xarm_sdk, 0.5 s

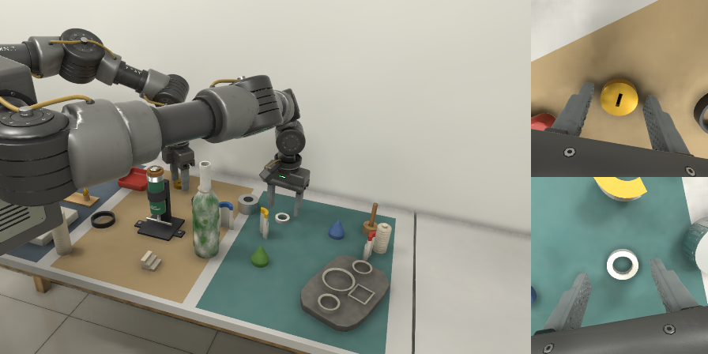R 672 -279 45, 1 0 -100, -14 99 0, 66. L 621 57 17, 1 0 -100, -32 -95 0, 55. Base. Camera -172 -768 710, 72 47 -51, 58 -82 5
right.set_servo_cartesian([672.0, -278.6, 45.2, -179.7, 0.3, -172.0])
right.set_gripper_position(507)
left.set_servo_cartesian([620.8, 57.0, 17.5, -179.8, -0.3, -18.4])
left.set_gripper_position(428)
base.move(0.0, 0.0, 0.0)

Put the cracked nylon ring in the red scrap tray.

right.set_servo_cartesian([672.1, -278.4, 45.4, -179.7, 0.3, -172.0])
left.set_servo_cartesian([594.9, 44.7, 99.6, -179.7, 0.1, -28.1])
